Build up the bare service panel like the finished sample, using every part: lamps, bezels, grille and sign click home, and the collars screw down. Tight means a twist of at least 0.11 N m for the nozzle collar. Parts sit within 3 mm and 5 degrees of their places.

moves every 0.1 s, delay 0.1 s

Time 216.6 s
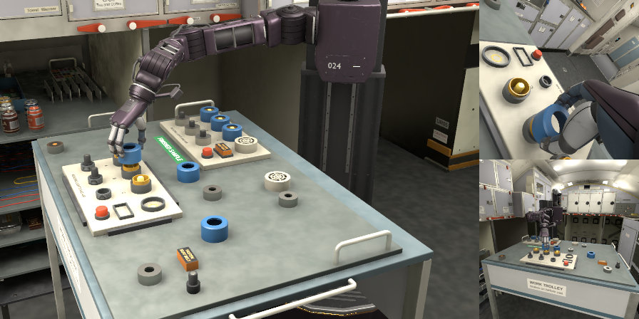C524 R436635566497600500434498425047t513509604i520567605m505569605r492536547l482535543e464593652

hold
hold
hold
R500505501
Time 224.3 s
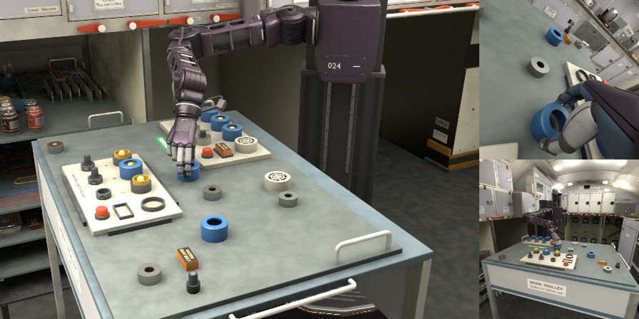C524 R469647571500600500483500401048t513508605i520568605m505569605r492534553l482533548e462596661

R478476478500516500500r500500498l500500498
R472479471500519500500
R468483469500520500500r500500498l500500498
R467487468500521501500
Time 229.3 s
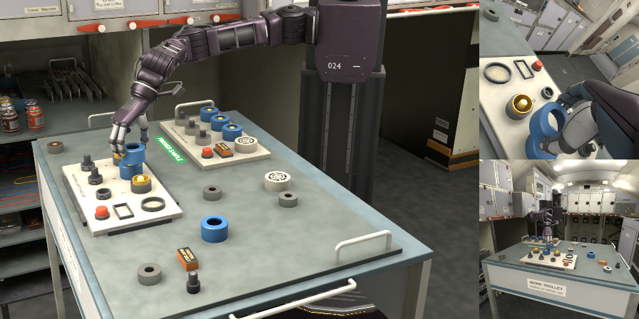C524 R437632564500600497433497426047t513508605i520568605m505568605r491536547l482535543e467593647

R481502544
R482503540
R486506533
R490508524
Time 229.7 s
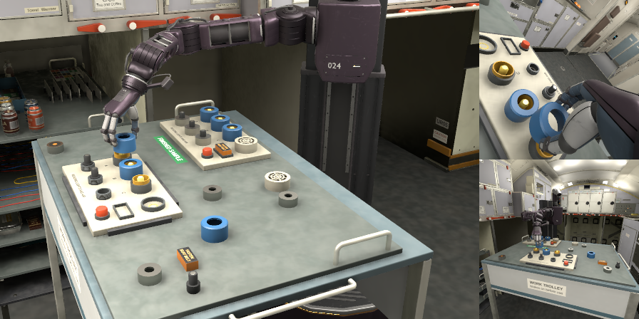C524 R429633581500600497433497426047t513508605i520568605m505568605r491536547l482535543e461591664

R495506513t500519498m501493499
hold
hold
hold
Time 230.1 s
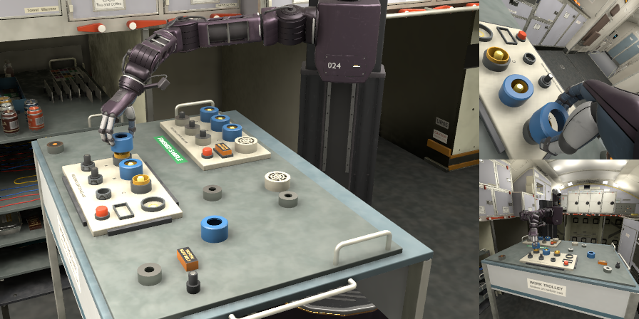C524 R427635585500600497433498426047t512508605i520568605m506568605r491536547l482535543e460591670

hold
hold
R501500500
hold
R501500500
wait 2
R501505499501500501500t502519497
R501510499502500502500
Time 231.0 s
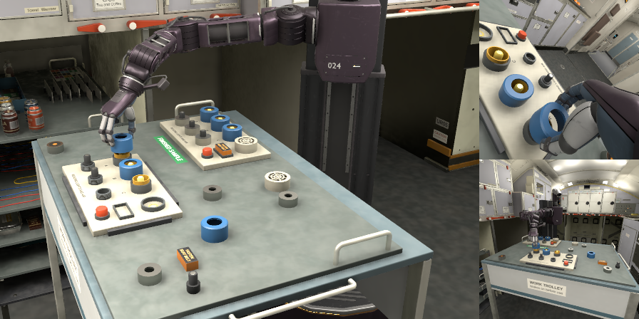C524 R427636585500600497433498426047t512508605i520568605m506568605r491536547l482535543e460591670

R501511499
R501507500
R501505500
R501505500
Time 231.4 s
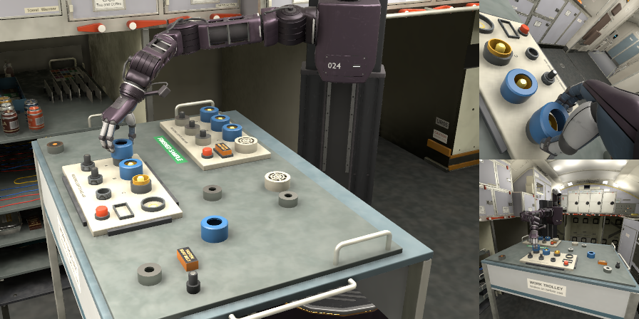C524 R427640585498600499433498426047t512508604i520568605m506568605r491536547l482535543e460592669

R501511500
R501515500t503519498
R501512501
R501505501
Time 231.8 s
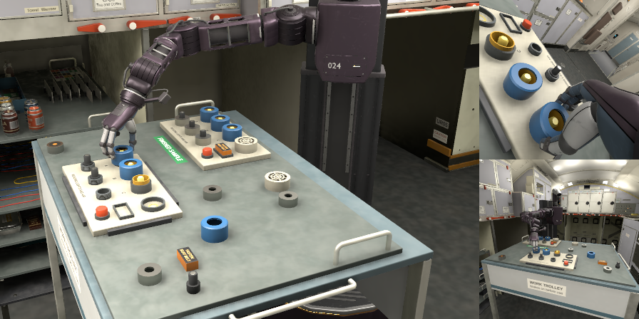C524 R427644585498600499433498426048t513508604i520568605m506568605r491536547l482535543e460593668

hold
R501501500
hold
Rt501510499i499494499m500496499
R501500500t500501500i500500501m500500501
Rt500498500i500502500m500502500
Rt500496500i500504500m500504500
R502495500t500493500i500508499m500509499r500500501l500500501
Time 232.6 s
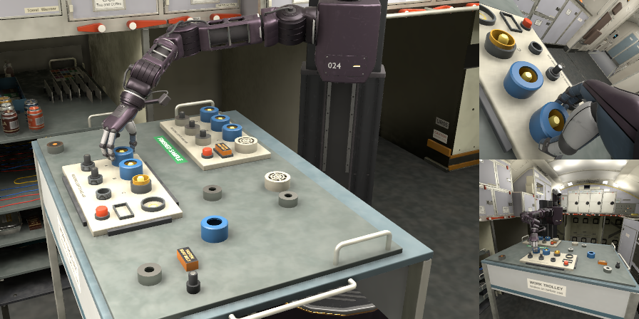C524 R427645585498600499433498426051t513506604i520570606m506569606r491536547l482535543e460594668

R503485500501500499500t500495500i500506500m500507500r500497503l501497503
R503481500501500498500t500498500r500499504l500499503
Rt500501500r500499503l500499505
Rr500501504
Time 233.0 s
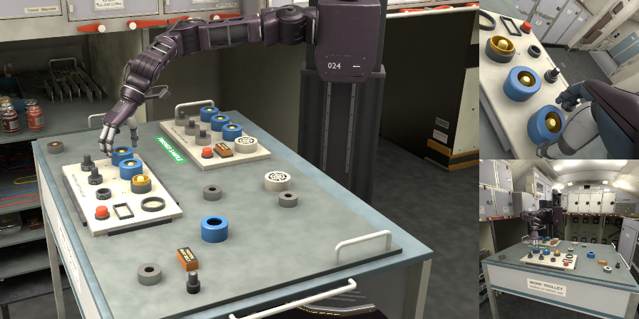C524 R427641585500600500433500426063t513501604i520577605m506577606r491534550l482533545e460593668

Rr500499504l501499503
R501499501r500499504l501499502
R501499501t500507500i499495500m499494500
Rt500513500i499489500m499488500
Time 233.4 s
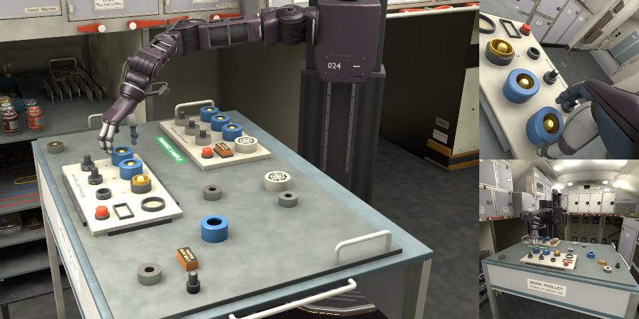C524 R427640585500600500433500426063t513502604i520577606m506577606r492534554l482533549e460592668

Rt500512500i500489500m500488500
Rt500510500i500490500
Rt500512498i500495499m500494498r500500499
Rt500502500i500496500m500496500r500501500
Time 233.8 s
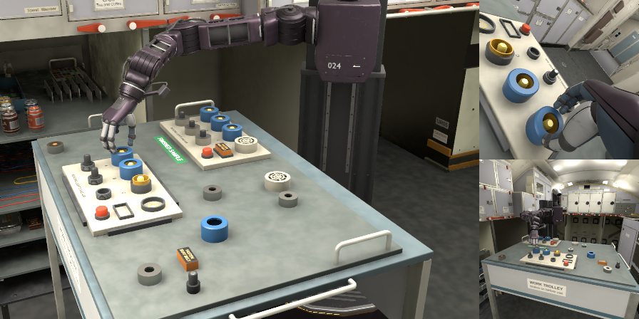C524 R427640585500600500433500426038t513514604i520565606m505565606r492533555l482532550e460592668

Rt501510498i500492499m500493498
Rt502524492i499484496m499486495r500500498l500501498
R501500500t500497501i500501500m500501500r500500501l500501500
R500505500r500500501l500500501e500498499
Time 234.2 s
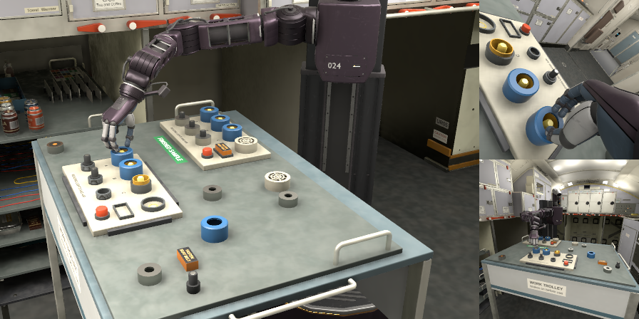C524 R427640585500600500433500426014t514528602i520554604m505555603r492534555l482533549e460592668

R500511500
R499514500m500503501
R500519500t499493501i500504501
R499520500502500500500t499492501
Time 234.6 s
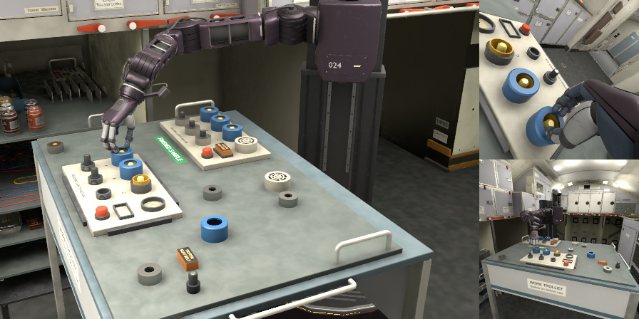C524 R427641585500600499433499426023t513523604i520558605m505560604r492534556l482533550e460592668

Rt499491501i501505501
R500510500t499489502m500502501
R501501501t499489502i501506501
R501493501t499488502
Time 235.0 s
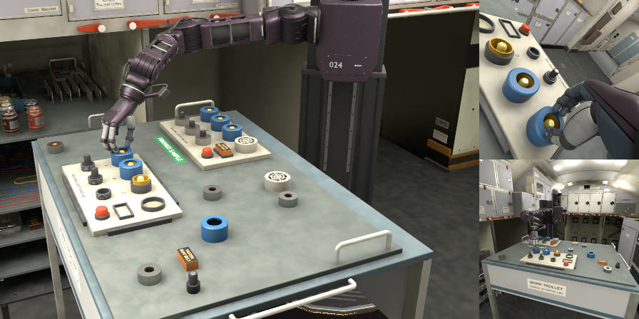C524 R427641585500600499433499426024t513523603i519559605m505560604r492534556l482533550e460592667

R502488501t499489501i501506501m500502501
R503488500t500498500i500501500
R503493501t500504500i500498500m500499500
Rt500506500i500497500
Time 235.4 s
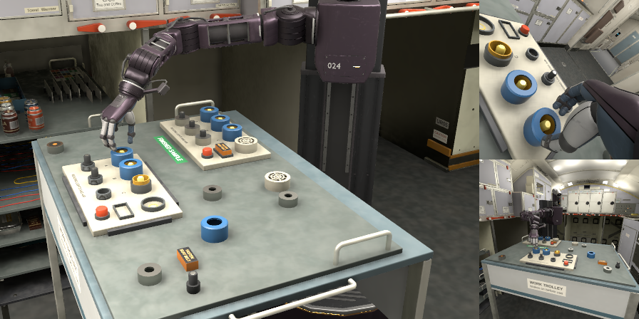C524 R427638585500600500433500426039t512511605i520564606m505562606r492534556l482533550e460591668

R500499500
hold
hold
R512496493499497501500t500489500i500512500m500512500
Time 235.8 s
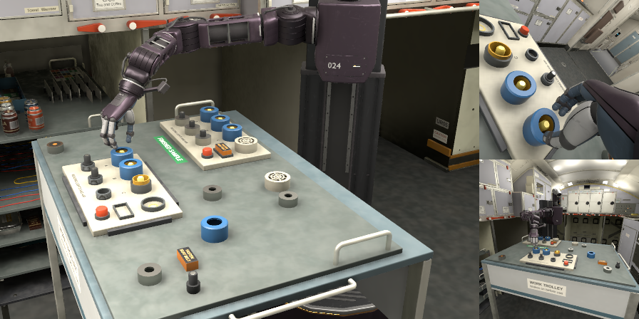C524 R427637585500600500433500426032t512517605i520562606m505561605r492534556l482533550e460591668

R524494486499493501500t500487500i500513500m500513500
R536495478498490501500
R544499473498489502500
R549503469498489502500
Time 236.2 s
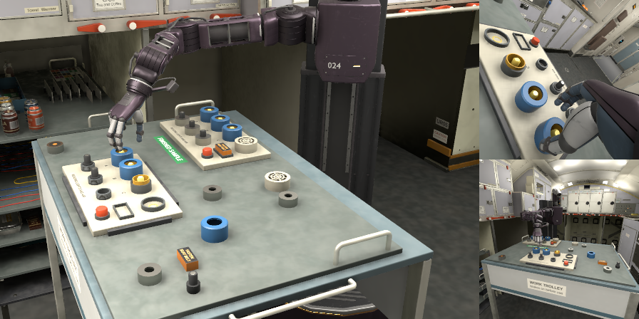C524 R435636580499600499439498421055t512506605i520573606m505573606r492534556l482533550e460591666

R551505468498489501500
R551506468498488501500e507504476
R551507469498488501500e509506473
R550507469498489501500e511508473
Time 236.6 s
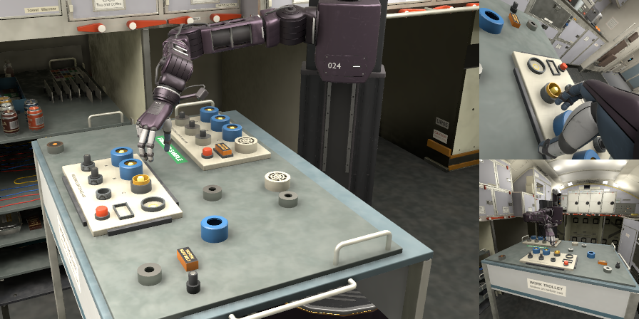C524 R454638567497600496452495413058t512504605i520574606m505574605r492534556l482533550e462594658

R550509469498489500500e513510472
R548511470497489501500
R545512472497489501500
R536513478498491500500
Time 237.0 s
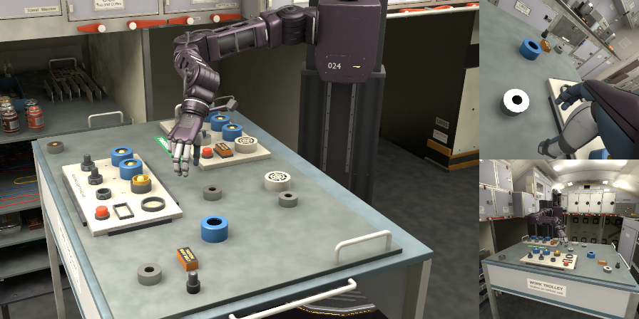C524 R473641555497600493466492406058t512504605i520574606m505574605r492534556l482533550e467597646

R527512484498492500500
R515508492
hold
hold
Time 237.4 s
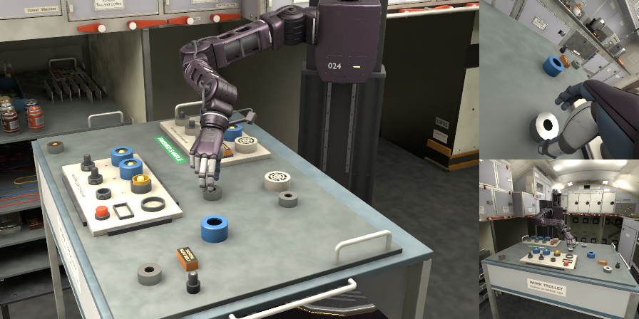C524 R484646547497599490476490403058t512504605i520574606m505574605r492534556l482533550e472601640

R501499501
hold
R501504501t500503500i499497500m500495500
R500514502
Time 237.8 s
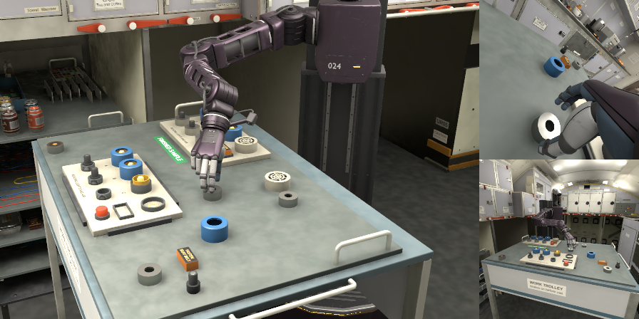C524 R485646547497599490476489403058t512504605i520574606m505574605r492534556l482533550e472601640

R500517502t500503500i500496500m500495500
R500510501t500503500i500497500m500495500
R501502501500499500500t500503500i500496500m500495500
R501499501t500503500i500496500m500495500
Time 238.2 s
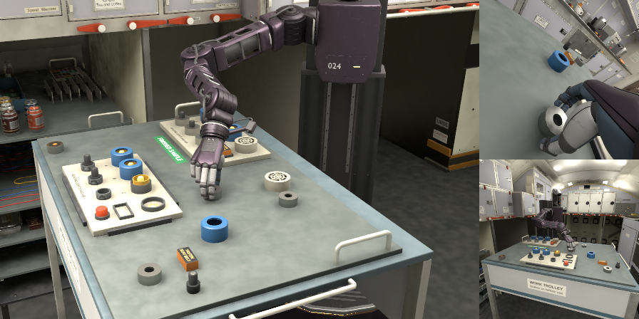C524 R484652548498599490476489403048t512508605i520570606m505567606r492534556l482533550e472603640

Rt500503500i500496500m500495500
Rt500504500i500495500m500494500
Rt500504500i500495500m500494500
Rt500499500i500494500m500499500
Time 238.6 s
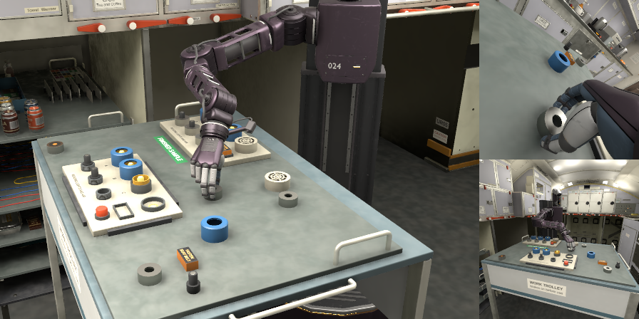C524 R484652548498599490477490403040t512510605i520564606m505562606r492534556l482533550e472603640

Ri500494499
Ri500496500
R500495501500501500500t501509499i500497499m500495498r500500499l500500499
R497486502500502500500t501517498i499495499m500492498r500500497l501500498
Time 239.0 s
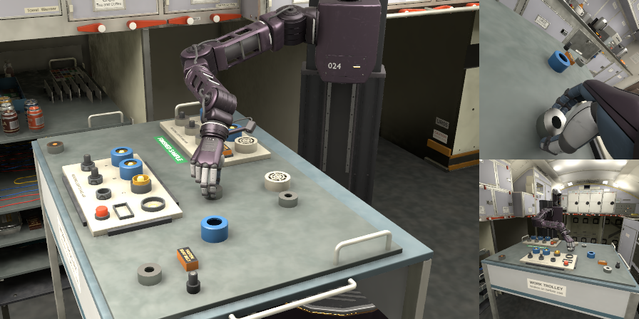C524 R484651548498599490477490403039t512508605i520560606m505561606r492534556l482533550e472603640

R488479505500504500500t501513499i499496499m500494499
R474478510500506500500t501513499i499495499m500494499l501500498
R462480515500508501500t501514498i499494499m500493498r500500498l501500498
R454483518500509500500r500500498e487487520
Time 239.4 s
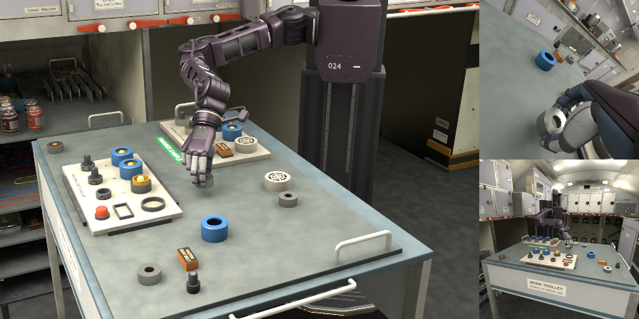C524 R477644550497599490471490405037t513511605i520560605m505560606r492534553l483533548e470601642

R450485520500510500500i500493499r500500498l500500498e487486522
R448488520500510500500t500514498m500492497r500500498l500500498
R448490520500509501500t500515498i499493498r500500498
R448490520500509501500i499493498r500500498l500500498
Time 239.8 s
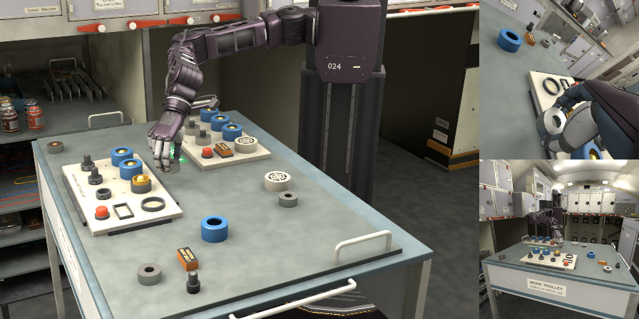C524 R457639558496599491458490410036t513511605i520560606m505559605r492534550l482533545e465596650

R447491521500510501500r500501498
R448493520500510500500t501517497i499493498l500501499
R449494519500509500500t501518497i499492498m500491497r500501499
R448495520500509500500t501519497
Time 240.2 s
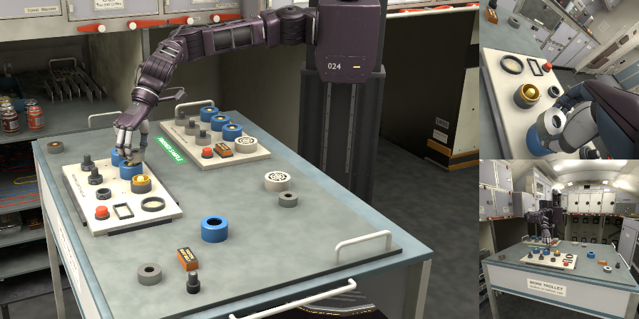C524 R436636566495599491447490416036t513511605i520560605m505559605r492535548l482533544e463594656

R449496520500510501500r499501499l500501499
R452498518500510501500
R459501516500509501500
R468504513500508501500
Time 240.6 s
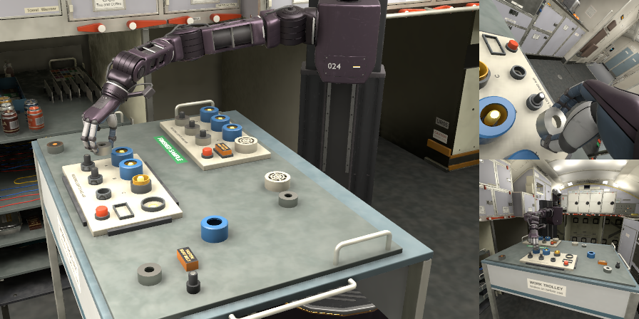C524 R416635573494599492437490423036t513511605i520560605m506559605r491535547l482535543e463594655

R479505509500506501500
hold
hold
hold
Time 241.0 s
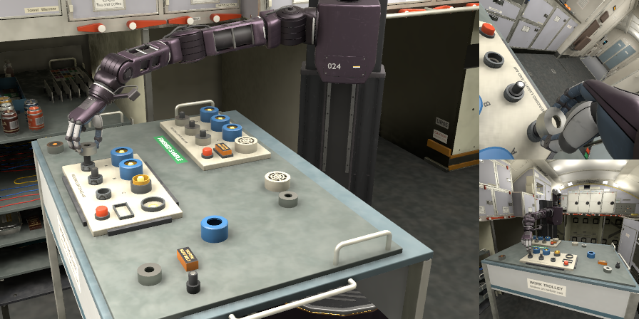C524 R408637576493599493432489428036t513511605i520560605m506559605r491535547l482535543e464594653

hold
hold
R499501499502500500500
R498504498503500500500
R500508498
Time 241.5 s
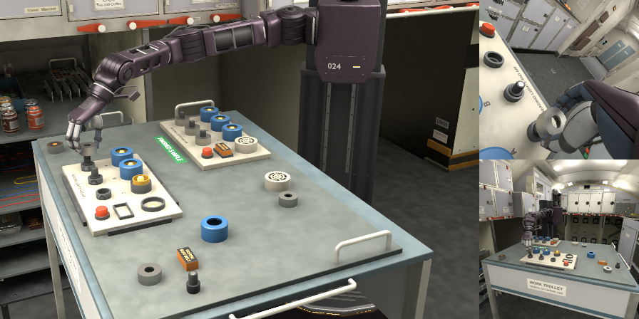C524 R408637576492599493432490427036t513511605i520560605m506559605r491535547l482535543e465594652

R501511500
R501513501
R501512501
R502509500
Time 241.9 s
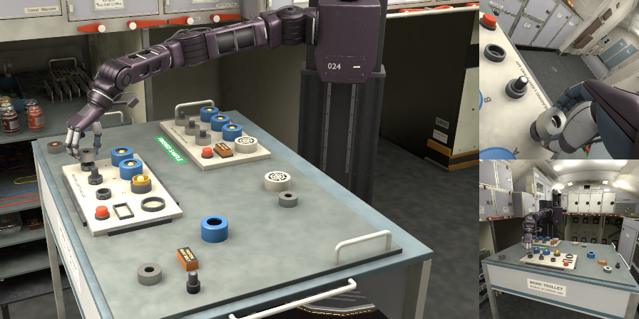C524 R407642575492600495432491427036t513511605i520560605m506559605r491535547l482535543e466596649

R502507501
R502505501
R501505501500501500500
R501503500500508500500
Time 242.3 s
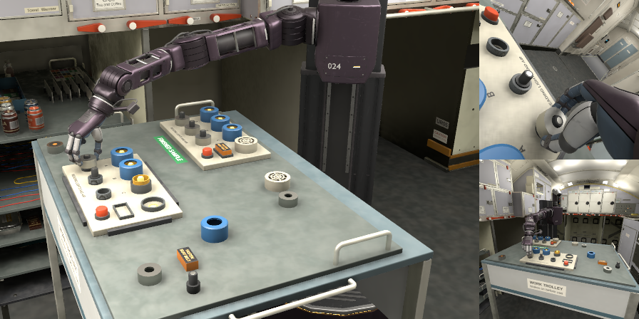C524 R407645575492600495432491427036t513511605i520560605m506559605r491535547l482535543e467597648

R501501501500515500500e501495495
R501500501500520500500
R501500501500521500500
R501500501500521500500
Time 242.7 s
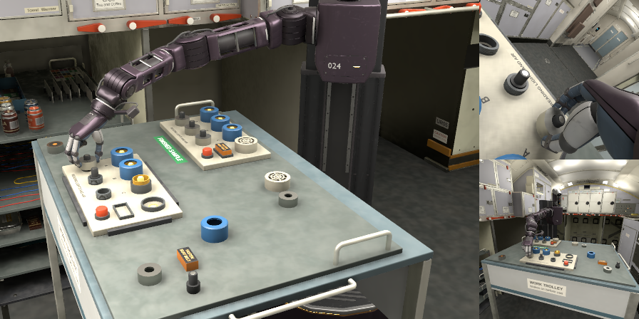C524 R407646575492600497421492440036t512511605i520560605m506559605r491535547l482535543e467596647

R501500501500519501500t503519497r500501499l500501500
R501499501500513501500
hold
hold
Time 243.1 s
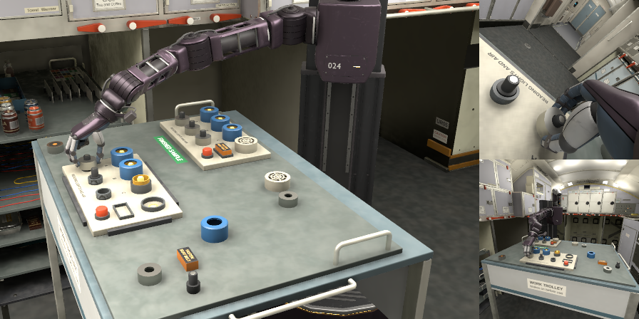C524 R407646576491600499408491461036t512511605i520560605m506559605r491536547l481535543e469596642

R501500500500500500500
hold
hold
hold
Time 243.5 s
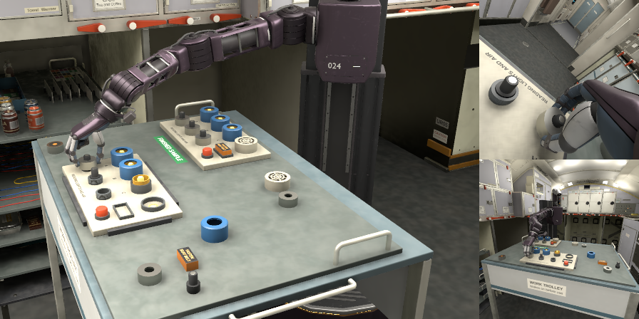C524 R407646576491600499408491462036t513511605i520560605m506559605r491536547l481535543e470596642

R502499501t501510499i499496500m500495499
Rt500501500i500500501m500499500
Rt500498500i500502500m500502500
R501497500t500496500i500504500m500504500
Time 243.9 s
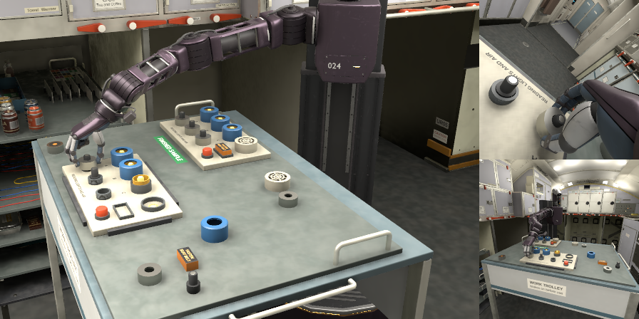C524 R407646576491600499408491462038t513510605i520561606m506560606r491536547l481535543e469596642

R501487501t500490499i500512499m500514499r500500501l500500501
R498476504t500490500i500513500m500514500r500497503l501498504
R488470515499499501500t500497500i500509500m500510500r500499504l500499503
R478472525498499502500m500503500r500498504l501498504
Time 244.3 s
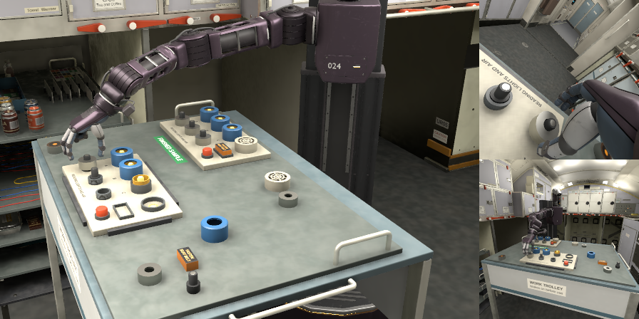C524 R406640576491600499408491462060t513501604i520573605m506574605r491535549l482534545e468594643

R470476534498498503500t500503500r500500505l500500503
R466480537498498503500l500500501
R467485537498498503500l500500501
R469489534497498503500r500500502l500500501
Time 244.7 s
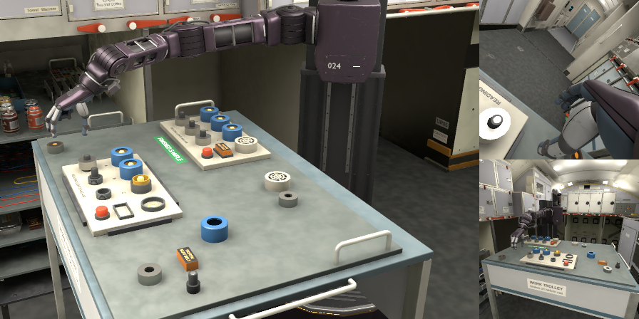C524 R394632589488599496409487460059t512503604i520575606m506575605r491534554l481534548e464591652

R474495529498498503500
R480499522498499502500
R490501513l501500501
hold
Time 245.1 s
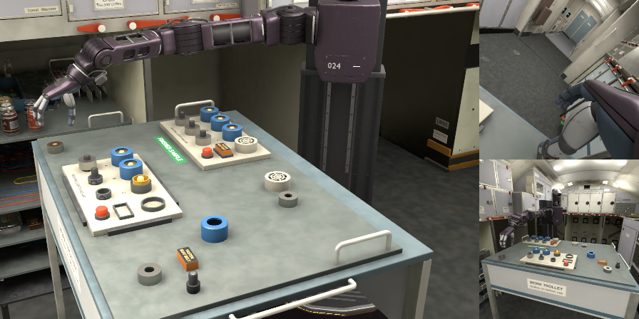C524 R383630599485599493411483458059t512503604i520575606m506575605r491534556l481534549e462590657

R502499501500500501500
R502499500l500499500
hold
B496498500
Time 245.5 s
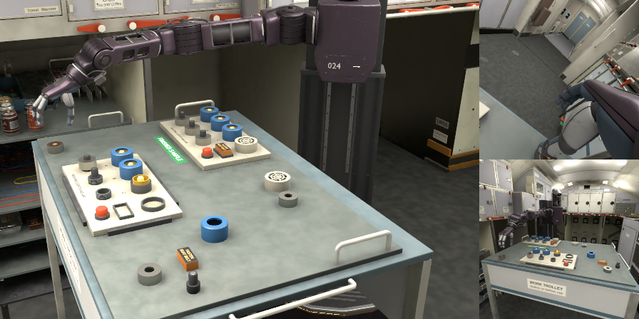C524 R383630600484598493411482458059t512503604i520575606m506575605r491534556l482533550e462590658

B486492499
B475485499
B471482499
B477485499
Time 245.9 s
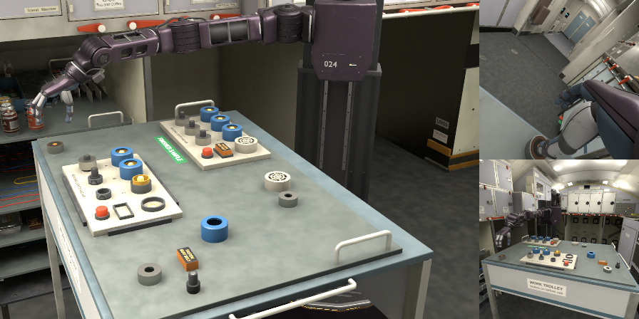C524 R380630608484598493411482458059t512503604i520575606m506575605r491534556l482533550e460590663

hold
hold
hold
hold
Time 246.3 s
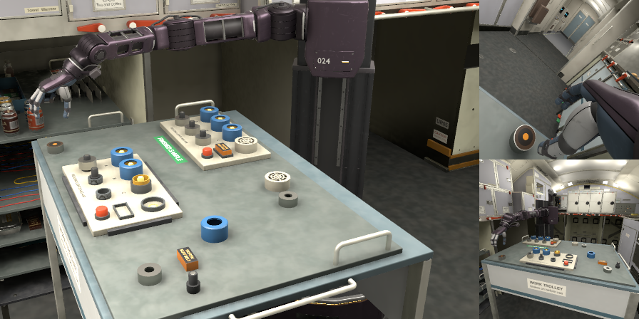C524 R378630612484598493411482458059t512503604i520575606m506575605r491534556l482533550e457590670

hold
hold
hold
hold
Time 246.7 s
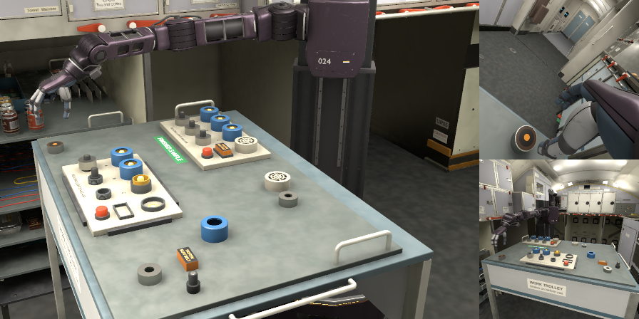C524 R377630613484598492411482458059t512503604i520575606m506575605r491534556l482533550e457590670

hold
hold
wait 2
R502498500e500504499
Re500508499
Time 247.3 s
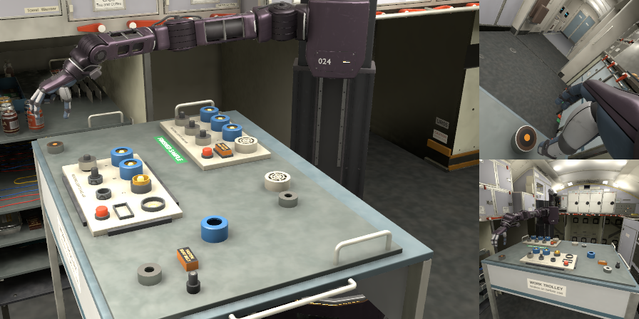C524 R378630613484598493411482458059t512503604i520575606m506575605r491534556l482533550e457590670

Re500510499
Re500510498
Re500512498
R502499501e501513497
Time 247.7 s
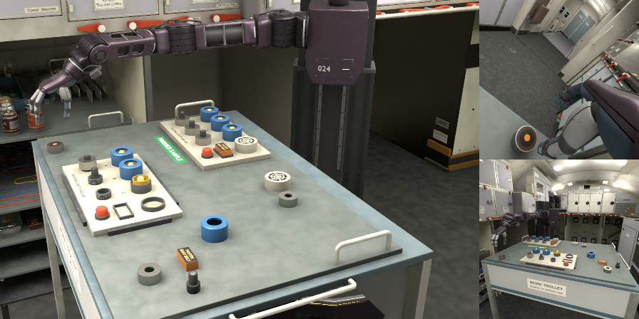C524 R378630613484598493411482458059t512503604i520575606m506575605r491534556l482533550e457594670

Re501512497
Re501510496
hold
R502500500e501505497
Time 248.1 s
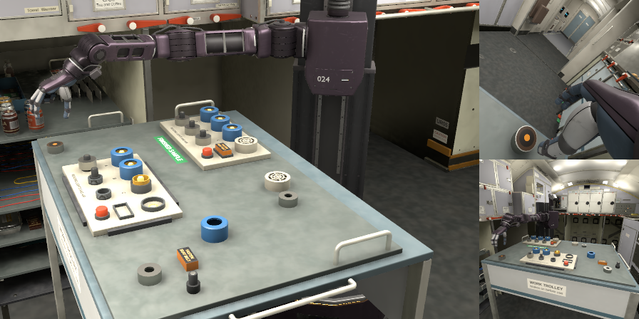C524 R378630613484598492411482458059t512503604i520575606m506575605r491534556l482533550e457598669

R502500500
hold
hold
hold
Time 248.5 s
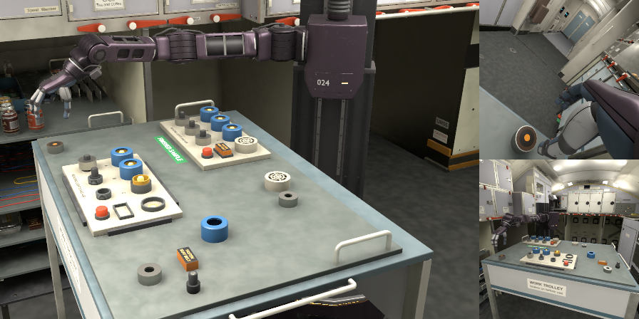C524 R378630613484598493411482458059t512503604i520575606m506575605r491534556l482533550e457600669

R502517500
R502534500
R502543500
R502540500500499500500
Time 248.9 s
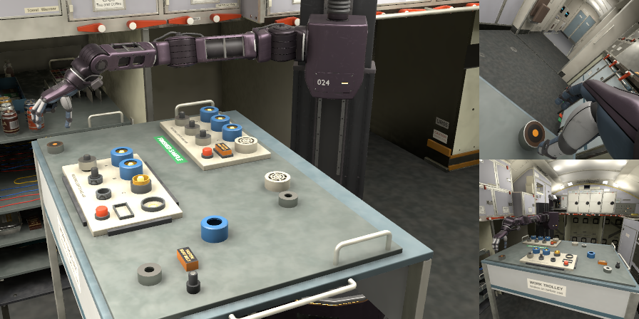C524 R378639612484598493411482458059t512503604i520575606m506575605r491534556l482533550e457602669

R502526500
hold
hold
hold
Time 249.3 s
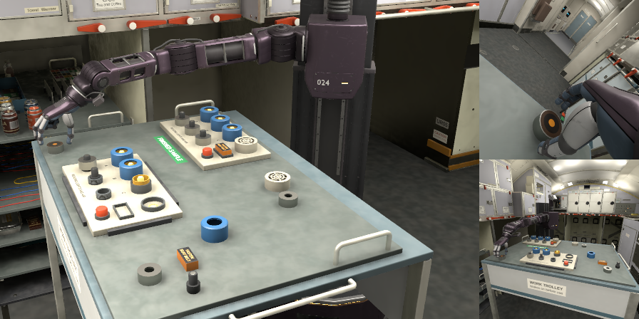C524 R378648612484598493411482458059t512503604i520575606m506575605r491534556l482533550e457607669

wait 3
R503499501
hold
R502499501
hold
